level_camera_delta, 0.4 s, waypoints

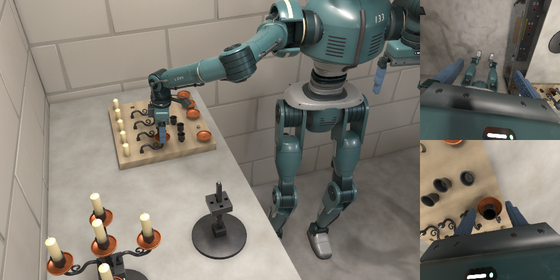R -180 823 1055, -6 100 -3, 12 -2 -99, 66. L 477 523 849, 0 100 0, -99 0 -10, 110. Base. Camera 1780, -1 63 78, 100 2 0

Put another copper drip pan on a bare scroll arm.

R503465511500495499500
